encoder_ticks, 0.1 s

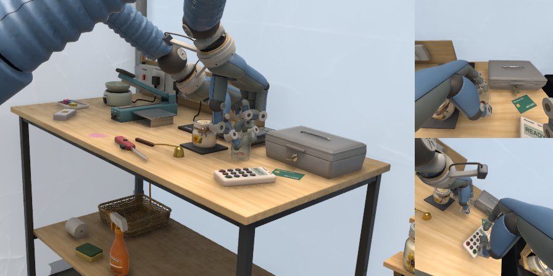R joints 135 29 42 104 84 47 -102, 748 -201 133, 0 0 -100, 100 -7 0, 7, tips 29 51 176, 32 99 179, 11 70 120, -18 65 106. L joints 123 -22 3 68 48 -9 3, 913 -93 62, 11 -48 -87, -97 -22 0, 49, tips 27 -35 198, 42 -107 199, 11 -111 200, -18 -67 92. Torso joints 179. Camera -172 -1029 459, 68 68 -27, 72 -70 5
3583,2379,2525,3229,3007,2588,882,7,29,51,176,32,99,179,11,70,120,-18,65,106,3453,1799,2080,2821,2592,1945,2078,49,27,-35,198,42,-107,199,11,-111,200,-18,-67,92,179

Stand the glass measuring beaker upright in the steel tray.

3583,2379,2525,3230,3007,2588,882,7,29,51,176,32,99,179,11,70,119,-18,65,106,3464,1797,2075,2822,2593,1933,2085,34,27,-47,196,41,-103,198,11,-103,197,-18,-68,90,180
